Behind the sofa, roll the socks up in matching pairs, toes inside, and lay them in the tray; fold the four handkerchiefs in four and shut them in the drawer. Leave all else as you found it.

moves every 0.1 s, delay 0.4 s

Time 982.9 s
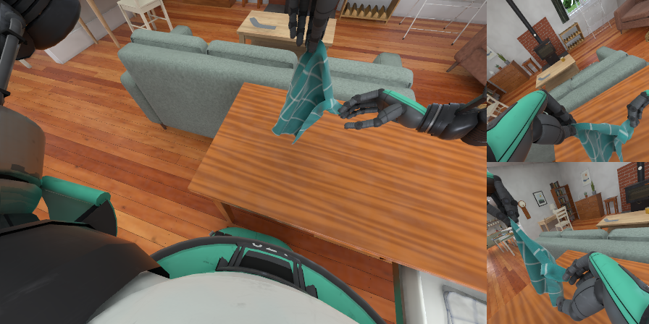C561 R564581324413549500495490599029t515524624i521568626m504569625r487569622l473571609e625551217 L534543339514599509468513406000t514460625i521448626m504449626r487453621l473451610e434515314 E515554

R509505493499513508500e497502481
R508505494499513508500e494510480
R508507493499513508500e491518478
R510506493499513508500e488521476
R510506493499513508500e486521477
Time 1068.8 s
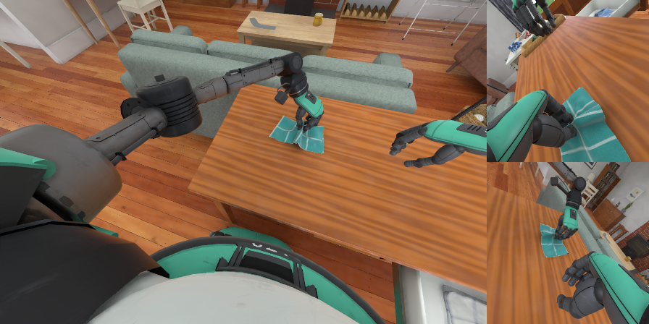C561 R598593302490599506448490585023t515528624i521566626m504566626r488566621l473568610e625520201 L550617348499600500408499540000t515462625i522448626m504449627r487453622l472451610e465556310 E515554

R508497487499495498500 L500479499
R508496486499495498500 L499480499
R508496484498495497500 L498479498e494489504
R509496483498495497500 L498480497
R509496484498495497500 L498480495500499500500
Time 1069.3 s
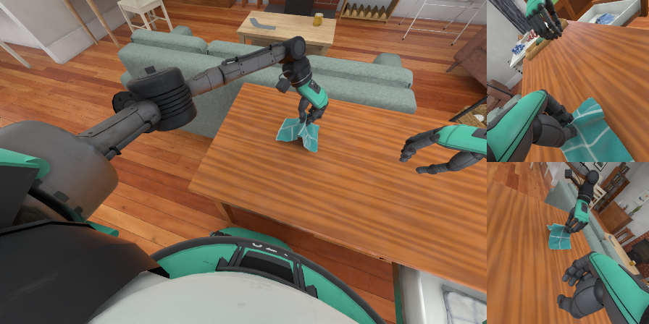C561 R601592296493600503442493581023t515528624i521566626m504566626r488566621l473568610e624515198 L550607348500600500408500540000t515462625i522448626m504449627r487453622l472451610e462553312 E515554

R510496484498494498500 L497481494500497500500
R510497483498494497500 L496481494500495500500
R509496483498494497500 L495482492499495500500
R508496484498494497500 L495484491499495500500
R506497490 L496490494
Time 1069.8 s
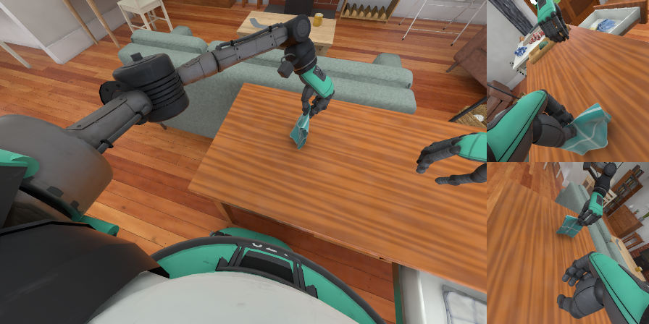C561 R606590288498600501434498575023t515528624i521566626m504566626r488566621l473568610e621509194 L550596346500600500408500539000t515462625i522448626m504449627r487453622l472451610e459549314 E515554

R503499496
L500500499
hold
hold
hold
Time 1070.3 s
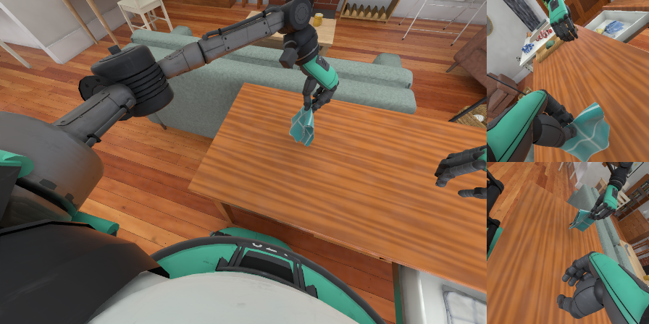C561 R611588280503600498427503568023t515528624i521566626m504566626r488566621l473568610e619506191 L548588343500600500405501532000t515462625i522448626m504449627r487453622l472451610e452546315 E515554

hold
hold
hold
hold
hold
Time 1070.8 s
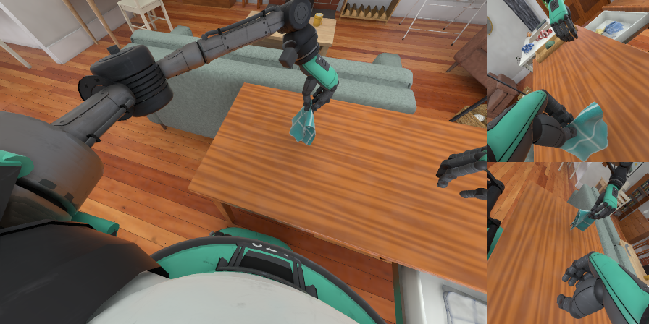C561 R611588280503600498427503568023t515528624i521566626m504566626r488566621l473568610e619506190 L547588343500600499405500532000t515462625i522448626m504449627r487453622l472451610e452546315 E515554

hold
hold
hold
hold
hold
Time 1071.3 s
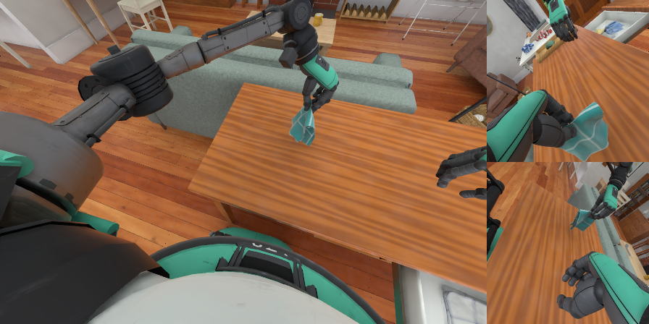C561 R611588280503600498427503568023t515528624i521566626m504566626r488566621l473568610e619506190 L547588343500600499405500532000t515462625i522448626m504449627r487453622l472451610e452547315 E515554

hold
hold
hold
hold
hold
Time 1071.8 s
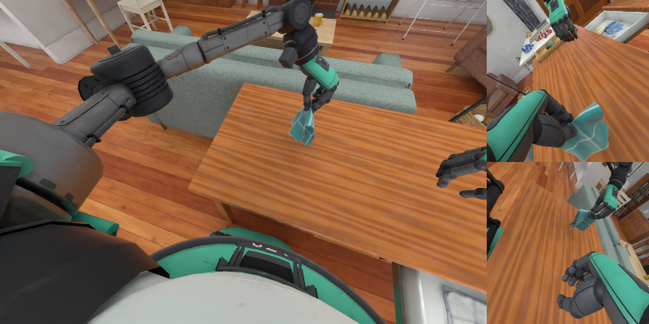C561 R611588280503600498427503568023t515528624i521566626m504566626r488566621l473568610e619506190 L547588343500600499405500532000t515462625i522448626m504449627r487453622l472451610e452547315 E515554

hold
hold
hold
hold
hold
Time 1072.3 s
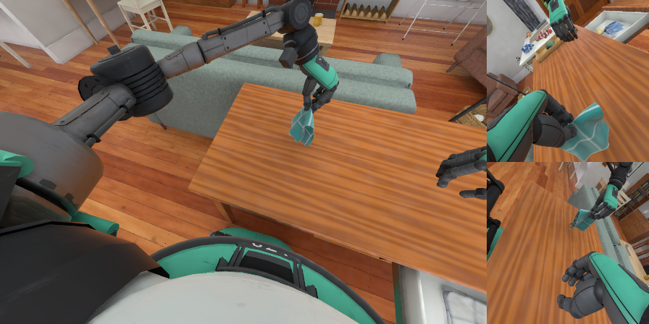C561 R611588280503600498427503568023t515528624i521566626m504566626r488566621l473568610e619506190 L547588343500600499405500532000t515462625i522448626m504449627r487453622l472451610e452547315 E515554

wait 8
B495498499
B487494498
B479490498
B471487497
L501498496501500500500 B463484496
B457481495
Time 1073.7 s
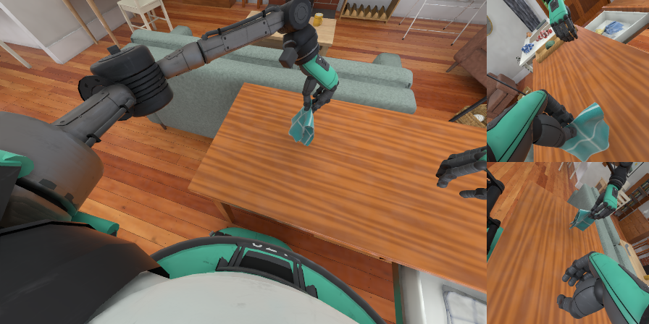C561 R611588280503600498427503568023t515528624i521566626m504566626r488566621l473568610e619506190 L547588343500600499405501532000t515462625i522448626m504449627r487453622l472451610e452546314 E515554

B453479494
B449478493
B446476493
B445475494
B445476494
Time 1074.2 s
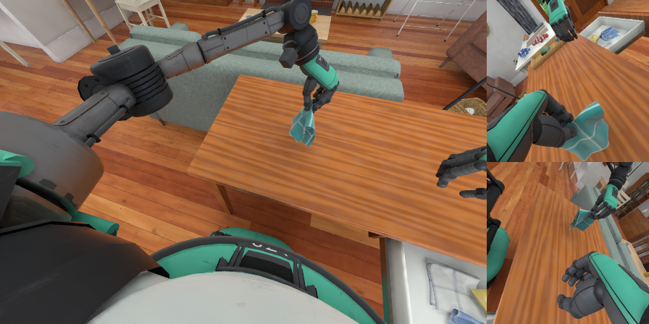C561 R611588280503600498427504568023t515528624i521566626m504566626r488566621l473568610e619506190 L548588342500600500405501532000t515462625i522448626m504449627r487453622l472451610e452547315 E515554

B447477493
B450478494
B455480495
L500500502 B461483495
B468486496
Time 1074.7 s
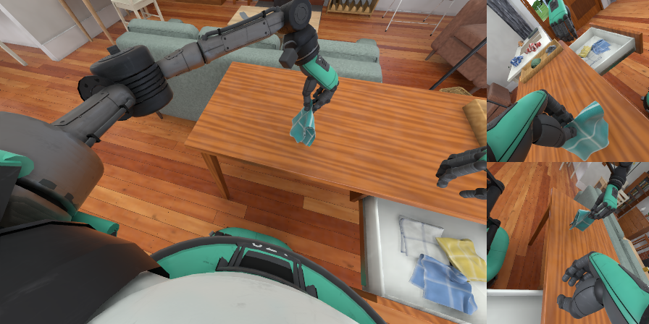C561 R611588280503600498427503568023t515528624i521566626m504566626r488566621l473568610e619506187 L548588343500600500405500532000t515462625i522448626m504449627r487453622l472451610e452547312 E515554

B475489497
B483492498
hold
B498496500
R499500503 B500491500
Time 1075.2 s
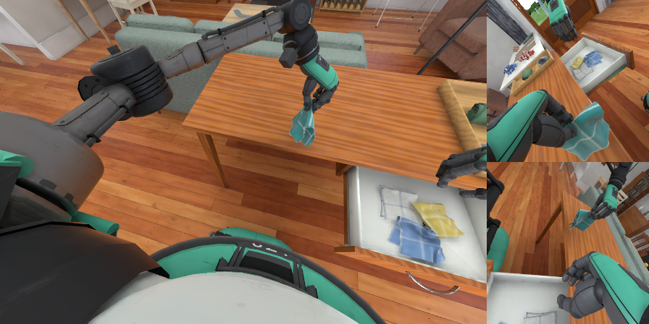C561 R611588280503600498427503568023t515528624i521566626m504566626r488566621l473568610e618506191 L548588343500600500405500532000t515462625i522448626m504449627r487453622l472451610e452547316 E515554

B500483500
B500476500
L503499497 B499469500
B499463500
B499457500
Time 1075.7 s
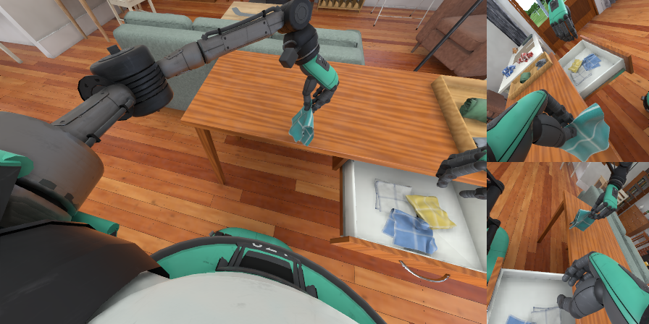C562 R611588280503600498427504568023t515528624i521566626m504566626r488566621l473568610e620506190 L548588343501600500405501532000t515462625i522448626m504449627r487453622l472451610e453546314 E515554

B499452500
B498448499
B498446499
B498444500
B499443500
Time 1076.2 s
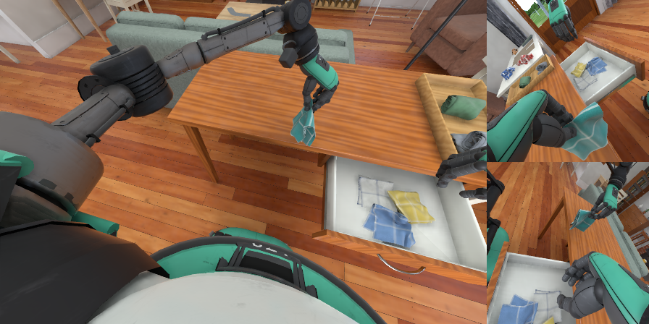C561 R611588280503600498427504568023t515528624i521566626m504566626r488566621l473568610e619506190 L548588343501600500405501532000t515462625i522448626m504449627r487453622l472451610e452547315 E515554

B498444500
B498447500
B498449500
B499453499
B499458499
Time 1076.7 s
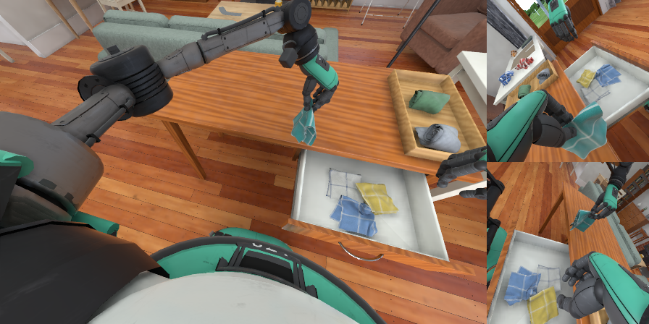C561 R611588280503600498427503568023t515528624i521566626m504566626r488566621l473568610e619506191 L547588343500600500405500532000t515462625i522448626m504449627r487453622l472451610e452547315 E515554

B499464500
B499470500
B499478500
B500486500
B500493500
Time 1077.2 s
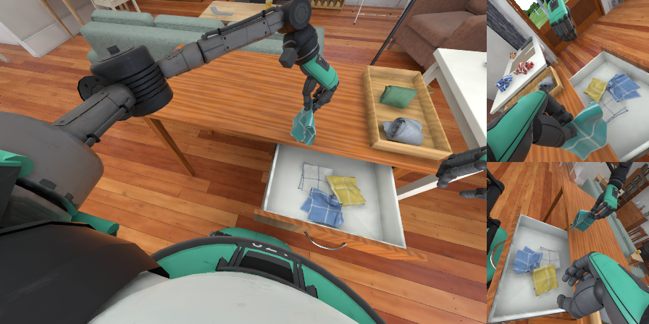C561 R611589280502600498427503568023t515528624i521566626m504566626r488566621l473568610e618506191 L547588343500600500405500532000t515462625i522448626m504449627r487453622l472451610e451547315 E515554

hold
hold
hold
hold
hold
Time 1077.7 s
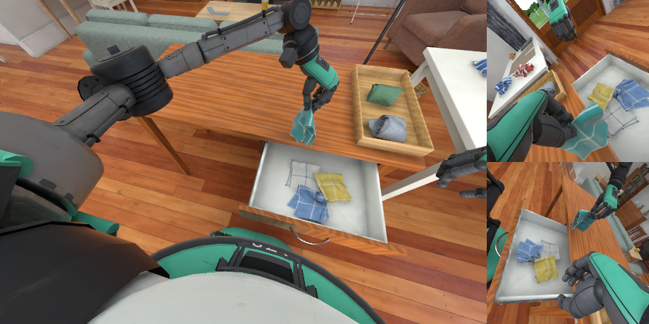C561 R611588280502600498427503568023t515528624i521566626m504566626r488566621l473568610e618506191 L547588343500600500405500532000t515462625i522448626m504449627r487453622l472451610e451547315 E515554

hold
hold
hold
hold
hold
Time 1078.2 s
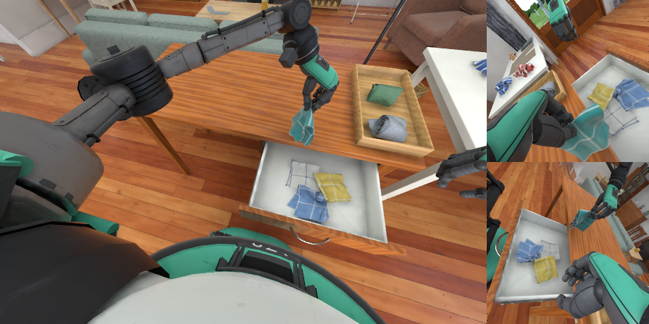C561 R611588280503600498427503568023t515528624i521566626m504566626r488566621l473568610e618506190 L547588343500600500405500532000t515462625i522448626m504449627r487453622l472451610e452546315 E515554

hold
hold
hold
hold
hold
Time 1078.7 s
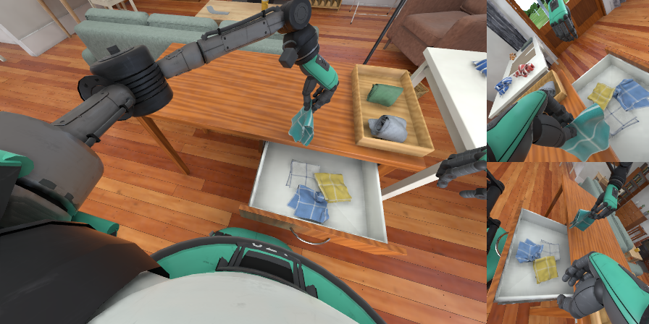C561 R611588280503600498427503568023t515528624i521566626m504566626r488566621l473568610e619506190 L547588343500600500405500532000t515462625i522448626m504449627r487453622l472451610e452547315 E515554

hold
hold
hold
hold
hold
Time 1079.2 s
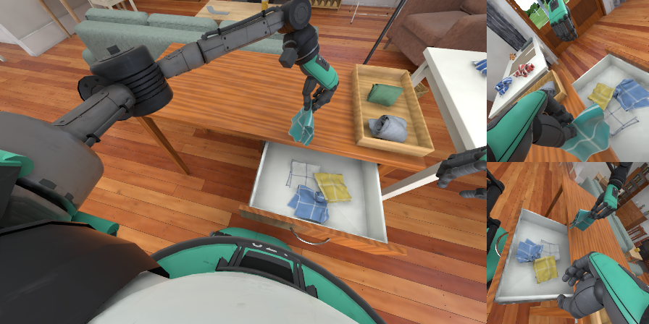C561 R611588280503600498427503568023t515528624i521566626m504566626r488566621l473568610e619506190 L547588343500600500405500532000t515462625i522448626m504449627r487453622l472451610e452546315 E515554

hold
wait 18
L495500493500493500500
L489500487500487500500
L486500484500484500500
L487500483500484500500
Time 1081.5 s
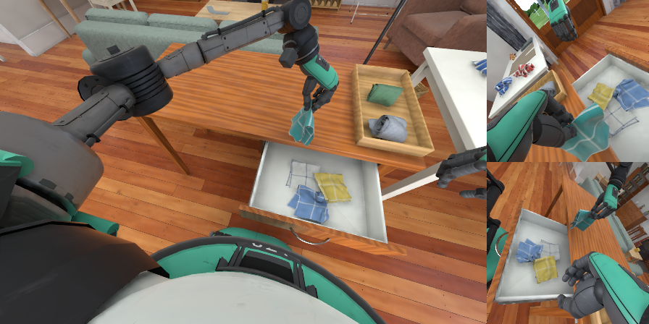C561 R611588280503600498427503568023t515528624i521566626m504566626r488566621l473568610e619506190 L547588343500600500405500532000t515462625i522448626m504449627r487453622l472451610e452546315 E515554

L488501483500484500500
L489502484500484500500
L490502484499484500500
L490502483499484500500
L489502483500484500500e484495497
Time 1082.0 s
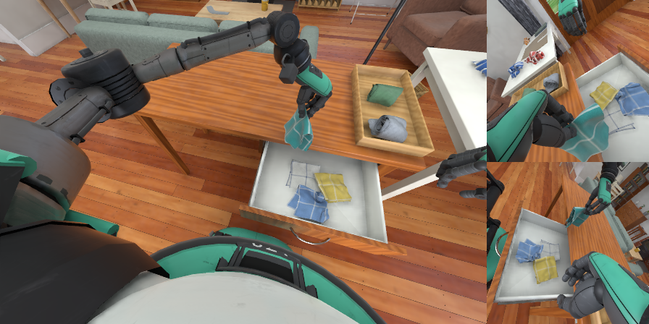C561 R611588280503600498427503568023t515528624i521566626m504566626r488566621l473568610e619506190 L542588336500600500400500508000t515462625i522448626m504449627r487453622l472451610e440547315 E515554

L490502484500484501500
L491504484500484501500
L491506484500484501500
L491508484500484501500
L491509484500484501500
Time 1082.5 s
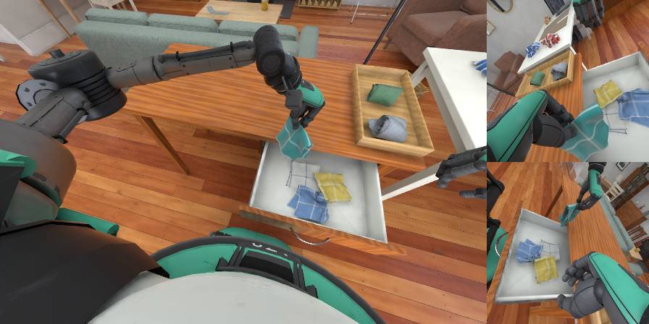C561 R611588280503600498427503568023t515528624i521566626m504566626r488566621l473568610e619506190 L536590327500600500402501479000t515462625i522448626m504449627r487453622l472451610e429546313 E515554

L491511483500484501500
L492511484500484501500
L493512484500484501500
L493513484500484501500
L493514484500484501500e507509500
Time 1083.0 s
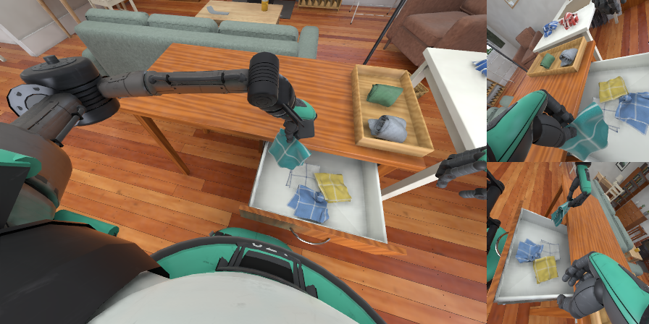C561 R611588280503600498427503568023t515528624i521566626m504566626r488566621l473568610e619506190 L532594318499600500413499451000t515462625i522448626m504449627r487453622l472451610e425548312 E515554

L493514484500484502500
L493515483500485502500
L493517483500484502500
L493519482500484502500
L493521483500484502500
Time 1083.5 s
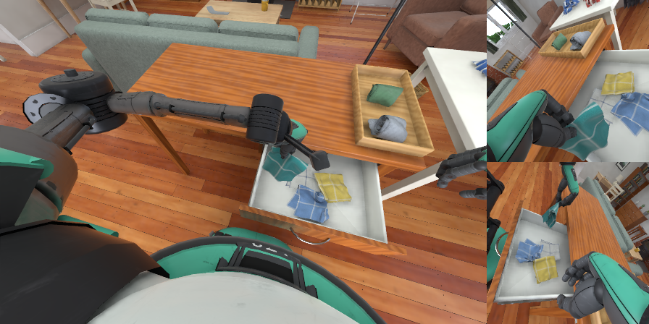C561 R611588280503600498427503568023t515528624i521566626m504566626r488566621l473568610e619506190 L528600310498600500431498428000t515462625i522448626m504449627r487453622l472451610e427553311 E515554

L493522484500484501500
L495523485500485501500
L496526487500487502500e514516493
L497528489500489502500e511515493
L497530491500493501500e507514492
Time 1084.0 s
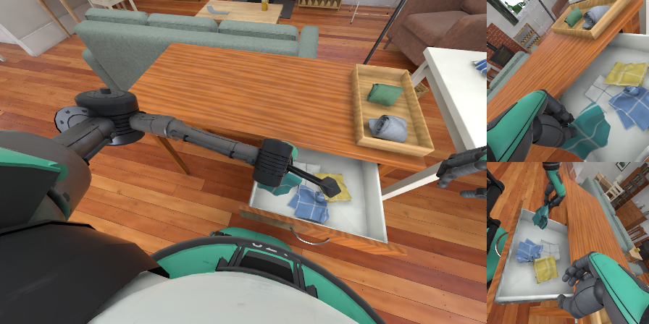C561 R611588280503600498427503568023t515528624i521566626m504566626r488566621l473568610e618506190 L524610301495600499455497411000t515462625i522448626m504449627r487453622l472451610e433561309 E515554

L498531493500496500500e503514492
L499520496
hold
hold
hold
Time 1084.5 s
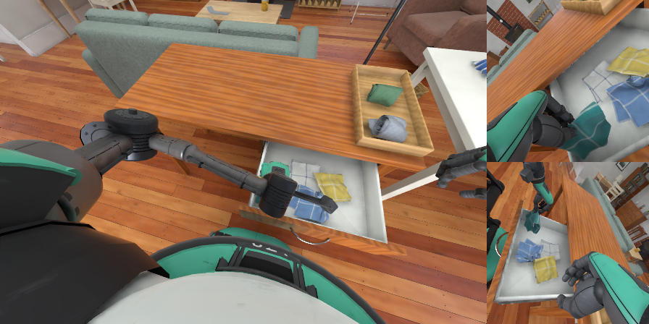C561 R611588280503600498427503568023t515528624i521566626m504566626r488566621l473568610e618506190 L522625295494600498473496404000t515462625i522448626m504449627r487453622l472451610e439570305 E515554

hold
hold
hold
hold
hold
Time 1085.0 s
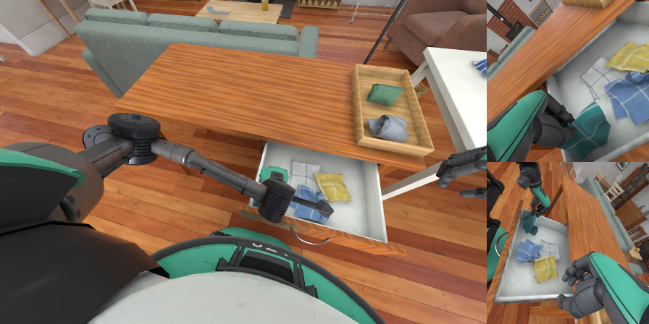C561 R611588280503600498427503568023t515528624i521566626m504566626r488566621l473568610e618506190 L522629294494600498474496404000t515462625i522448626m504449627r487453622l472451610e439572304 E515554

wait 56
L500505502501499500500
L501509503
L501510504
L501508505
L502507507
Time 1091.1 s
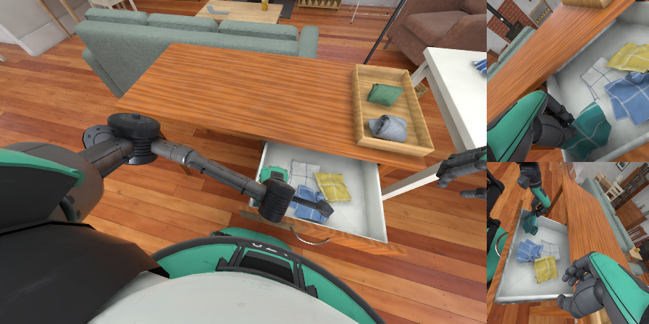C561 R611588280503600498427503568023t515528624i521566626m504566626r488566621l473568610e618506190 L522629294494600498474496404000t515462625i522448626m504449627r487453622l472451610e439572304 E515554

L502506508500500501500
L503504509499500501500
L503503510499500501500
L503503511
L503504511500500501500
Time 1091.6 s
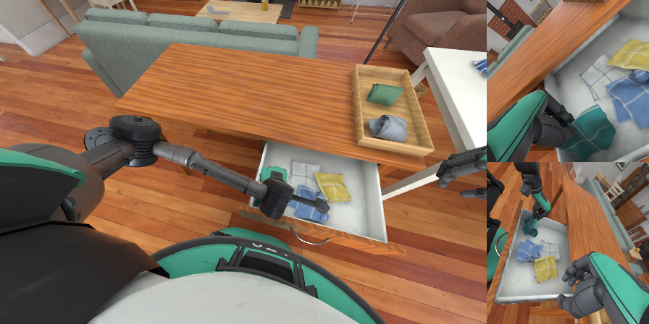C561 R611588280503600498427503568023t515528624i521566626m504566626r488566621l473568610e618506190 L522633297494600498475497403000t515462625i522448626m504449627r487453622l472451610e439573303 E515554

L503504510e503496503
L503504510499500501500
L503505510
L503505510499500501500
L502505510
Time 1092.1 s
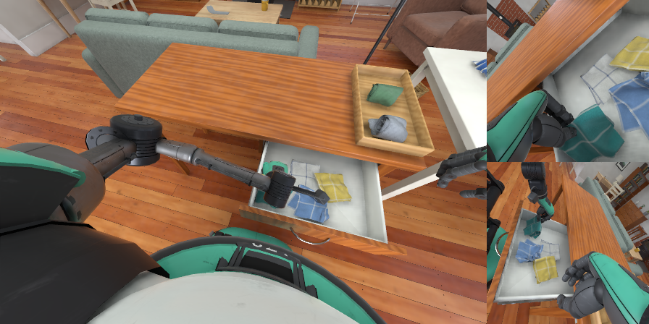C561 R611588280503600498427503568023t515528624i521566626m504566626r488566621l473568610e619506190 L524636303492600497475495403000t515462625i522448626m504449627r487453622l472451610e440573303 E515554

L502504510499500500500
L502504510499500500500
L503504509499500501500
L502503505
hold
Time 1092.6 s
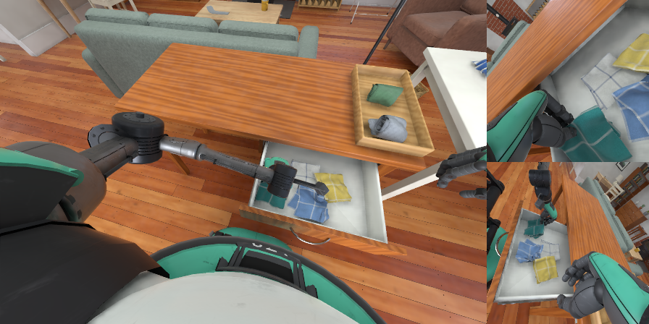C561 R611588280503600498427503568023t515528624i521566626m504566626r488566621l473568610e619506190 L525639308490599495475493403000t515462625i522448626m504449627r487453622l472451610e441572304 E515554

hold
hold
hold
hold
hold
hold
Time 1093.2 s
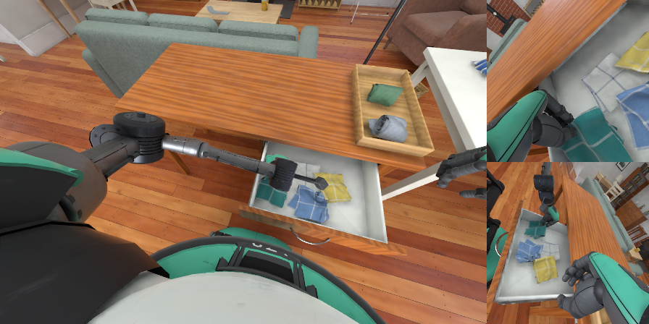C561 R611588280503600498427503568023t515528624i521566626m504566626r488566621l473568610e619506190 L526640311489599494475492404000t515462625i522448626m504449627r487453622l472451610e442572304 E515554

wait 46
L501497504498500501500
L502495508496500501500
L503494509495501501500
L503495509495501501500
L503495509495500501500
L503496509495500501500
L503496510495500501500
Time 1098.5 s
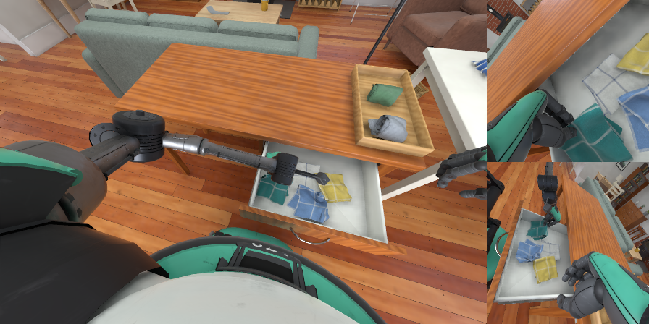C561 R611588280503600498427503568023t515528624i521566626m504566626r488566621l473568610e619506190 L527639313488599491475488404000t515462625i522448626m504449627r487453622l472451610e442571305 E515554

L503497510496500501500e504494504
L502498511496500501500
L502499510496500501500
L502498506
hold
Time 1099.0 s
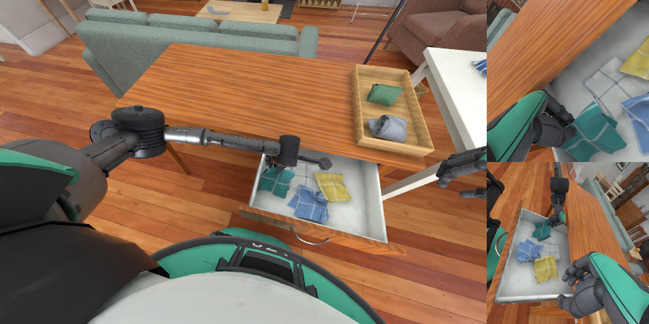C561 R611588280503600498427503568023t515528624i521566626m504566626r488566621l473568610e619506190 L528637317486597481475478406000t515462625i522448626m504449627r487453622l472451610e444569306 E515554

hold
hold
hold
hold
hold
hold
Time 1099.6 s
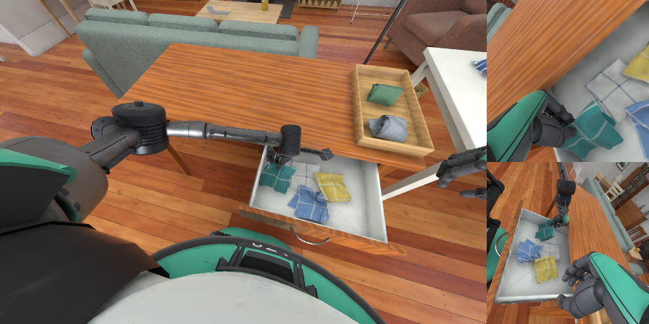C561 R611588280503600498427503568023t515528624i521566626m504566626r488566621l473568610e619506190 L529636320485596477475474407000t515462625i522448626m504449627r487453622l472451610e445568307 E515554

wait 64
L500501501
L500502503501500500500
L500503504502500500500
L501504504502500500500
L501504503502500499500
L501504503503500499500
L500504503
L501504503502500500500
L501504503502500499500
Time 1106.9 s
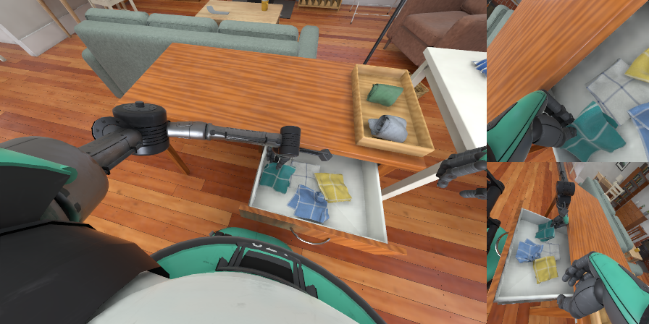C561 R611588280503600498427503568023t515528624i521566626m504566626r488566621l473568610e619506190 L529638322485597479475476406000t515462625i522448626m504449627r487453622l472451610e446568307 E515554

L501504503502500499500
L500504504502499500500
L500504503503500500500
L500504503502500499500
L501505503502500499500
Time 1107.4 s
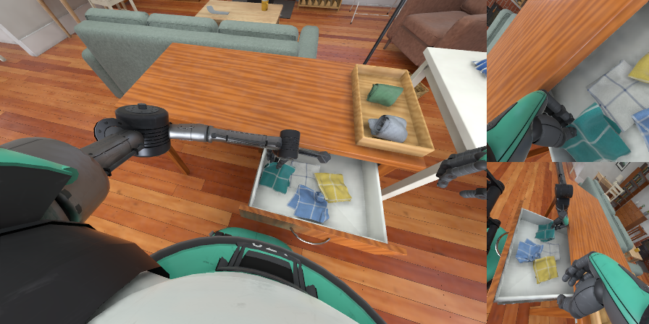C561 R611588280503600498427503568023t515528624i521566626m504566626r488566621l473568610e619506190 L530640323486598483474480405000t515462625i522448626m504449627r487453622l472451610e446569306 E515554

L501505503
L500505502502500500500
L500504502502500499500
L501504502502500499500
L501505503502500499500
